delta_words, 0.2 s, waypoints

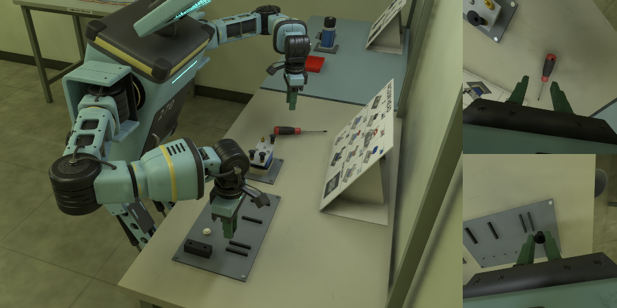R 4 740 745, 2 100 0, -36 1 -93, 21. L 215 708 1333, -1 100 0, -8 0 100, 44. Base. Camera 856, 0 57 82, 100 -1 0

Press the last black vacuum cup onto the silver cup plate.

R right 11 up 24 away 40 tipaway 0 close 21 L away 1 tipnear 1 B500500500
